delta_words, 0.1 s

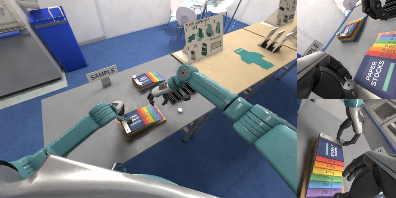R 51 520 372, 0 100 0, -100 0 9, 39, tips 15 20 124, 21 74 126, 4 74 125. L -141 556 316, 1 100 0, 2 0 -100, 21, tips 14 -28 125, 21 -65 125, 4 -64 126. Base. Camera 638, 0 79 61, 100 0 0

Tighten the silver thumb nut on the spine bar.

R right 0 open 1t500500500m500501500 L right 0 cw 11 tipleft 1 close 17t503486495i500507498m500503498 B500500500
